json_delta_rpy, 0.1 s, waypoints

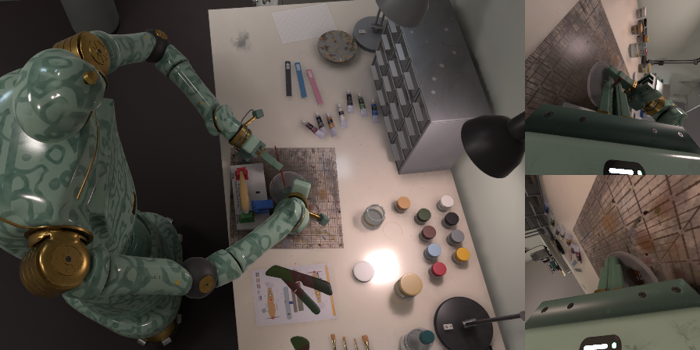R 612 79 18, 27 69 -67, -24 -63 -74, 0. L 539 127 63, 76 -48 -44, 13 -56 82, 4. Base. Camera 421 -522 1354, 5 43 -90, 100 -6 3

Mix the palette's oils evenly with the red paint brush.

{"right": {"position": {"x": -0.5, "y": -0.2, "z": -7.7}, "rotation": {"roll": -0.8, "pitch": 0.3, "yaw": 0.1}}, "left": {"position": {"x": 15.8, "y": 14.1, "z": 0.0}, "rotation": {"roll": 0.0, "pitch": 0.8, "yaw": 0.0}, "grip": 0.00}, "base": {"forward": 0.3, "left": -0.1, "turn_left": 0.0}}
